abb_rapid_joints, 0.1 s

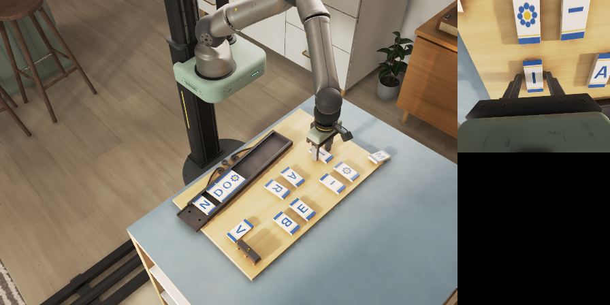R joints -30 54 -50 93 48 57 144, 601 -28 26, 0 0 -100, -1 -100 0, 52. Torso joints 510. Base. Camera 1140 -812 1091, -53 40 -75, 66 74 -7
MoveAbsJ [-30.4,53.8,-50.5,93.3,48.1,57.0,144.3], vmax, fine, tool0;
g_MoveTo 51.8;
Set_torso [509.7];
Set_base [0.0,0.0,0.0];

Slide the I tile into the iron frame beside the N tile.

MoveAbsJ [-30.7,53.6,-50.6,93.8,48.2,56.3,144.2], vmax, fine, tool0;
g_MoveTo 24.8;
Set_base [-0.1,-0.1,0.0];
